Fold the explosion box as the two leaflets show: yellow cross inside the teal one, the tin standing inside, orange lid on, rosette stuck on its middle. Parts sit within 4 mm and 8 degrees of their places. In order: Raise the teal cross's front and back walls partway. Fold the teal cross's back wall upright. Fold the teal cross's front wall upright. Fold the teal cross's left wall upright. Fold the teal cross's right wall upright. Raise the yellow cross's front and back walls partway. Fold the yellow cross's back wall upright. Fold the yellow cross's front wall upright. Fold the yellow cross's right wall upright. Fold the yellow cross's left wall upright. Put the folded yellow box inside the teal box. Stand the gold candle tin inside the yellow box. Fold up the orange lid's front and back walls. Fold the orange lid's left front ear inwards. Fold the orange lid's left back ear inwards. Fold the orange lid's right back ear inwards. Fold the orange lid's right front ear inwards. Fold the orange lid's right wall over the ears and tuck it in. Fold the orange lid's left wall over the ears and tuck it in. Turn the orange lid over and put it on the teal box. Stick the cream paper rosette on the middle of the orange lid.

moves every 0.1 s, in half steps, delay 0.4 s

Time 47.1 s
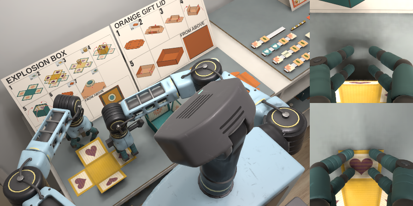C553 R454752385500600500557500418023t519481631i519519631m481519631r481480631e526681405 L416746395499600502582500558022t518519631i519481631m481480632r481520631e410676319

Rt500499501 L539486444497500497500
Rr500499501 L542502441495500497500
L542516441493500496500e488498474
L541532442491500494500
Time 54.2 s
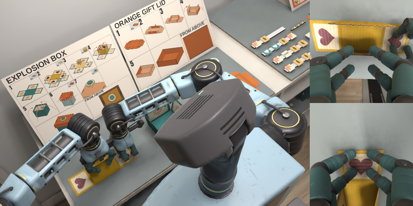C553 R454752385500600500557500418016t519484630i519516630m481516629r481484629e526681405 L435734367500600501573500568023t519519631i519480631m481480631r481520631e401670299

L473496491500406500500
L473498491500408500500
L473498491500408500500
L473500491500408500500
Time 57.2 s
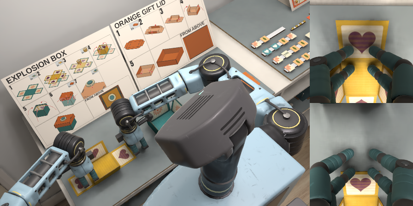C553 R463751391505600504557500418023t519481631i519520631m481519631r481481631e531680409 L422752362499600500442500582023t519519631i519480631m481480631r481519631e400676292

R490462491
R486456488 Lm500499501
R479454484498500501500r500498501
R474456479497500503500
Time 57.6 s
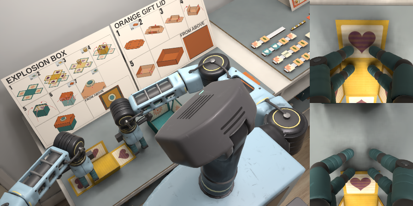C553 R462749391505600504558500418023t519481631i519520631m481519631r481481631e531679409 L422752362499600500442500582023t519519631i519480631m481480631r481519631e400676292

R469460476497500505500m500503501
R464464472497500505500
R460470469494500507500
R456478468r500499500
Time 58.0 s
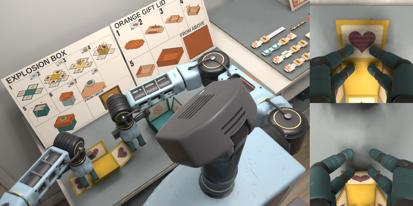C553 R460742389505600503558500418023t519481631i519520631m481519631r481480631e530676408 L422752362500600500442500582023t519520631i519481631m481481631r481519631e400676292

R456486468497500505500
R455492466
R455500466
R456504468
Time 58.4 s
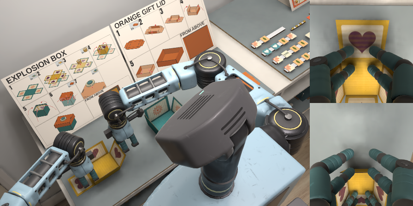C553 R454736385502600501558500418023t519481631i519520631m481519631r481480631e526674406 L422752362500600500442500582023t519520631i519481631m481481631r481519631e400676292

R462516472500500502500m500500499r500501500 Lm500498501
R469534476499500504500m500499500 Li500499501
R478550482497500505500
R483560487496500509500m500499500
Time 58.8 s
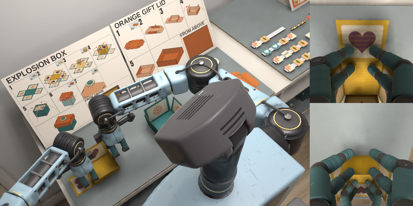C553 R446736379501600500558500418023t519481631i519520631m481521632r481480631e519674401 L422752362500600500442500582023t519520631i519481631m481481631r481519631e400676292

R488560491496500509500
R493556494496500509500
R497544495
R499526498
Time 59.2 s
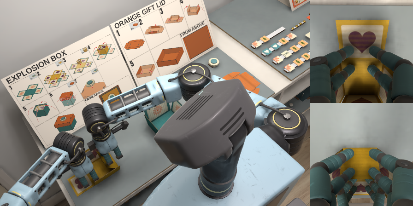C553 R442743376499600499558499418023t519481631i519520631m481520632r481481631e515678397 L422752362500600500442500582023t519520631i519481631m481481631r481519631e400676292

Lm500498501
R500506500500500502500 Lm500498502
hold
Lm500497502
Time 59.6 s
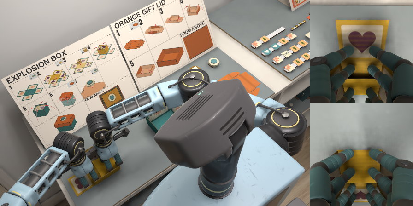C553 R440750375495600497558500418023t519481631i519520631m481520631r481481631e516682396 L422752362500600500442500582023t519520631i519481631m481481631r481519631e400676292

Rr500499500
hold
hold
Li500498501
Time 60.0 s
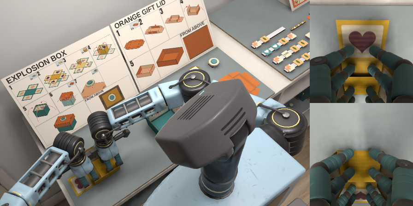C553 R440750375494600496558500418023t519481631i519520631m481520631r481481631e516682397 L422752362500600500442500582023t519520631i519481631m481481631r481519631e400676292

hold
Rr500499501 Lm500496501
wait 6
Li500498500
hold
Lm500496501
hold
Rr500498501 Lm500496501
Rm500500501
R500486498500500498500
R497454497501500496500
R495422497503500495500 Lt500499500
R495400495503500495500r500501500 Li500499501
R506414501506500493500 Lm500497501
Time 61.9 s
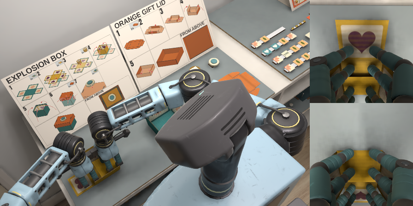C553 R440750375494600496558500418023t519481631i519520631m481520631r481481631e516682397 L422752362500600500442500582024t519520631i519480631m481480631r481519631e400676292

R523446514506500493500
R532492521504500493500 Lt500501500
R530536520
R521566514501500496500
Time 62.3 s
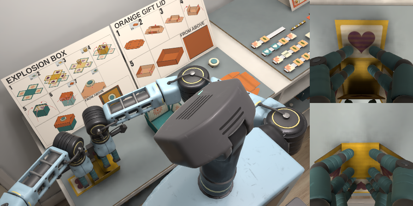C553 R439738374496600497558500418023t519481631i519520631m481520632r481480632e515675397 L422752362500600500442500582023t518519631i519480631m481480631r481519631e400676292

R515582508
R511580507 L492496490i500500501
R507570504 L475474477500500502500
R506550501 L450464460499500504500m500498501
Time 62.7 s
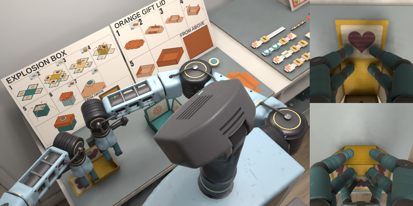C553 R444738377500600500558500418023t519481631i519520631m481520632r481480632e517676399 L422752362500600500442500582024t519520631i519480631m481480631r481519631e400676292

L429466445497500505500m500501500
R505512497m500500499 L435480448497502505500i500500499m500502499
L455494466m500503499
Rr500501500 L481498487497500503500
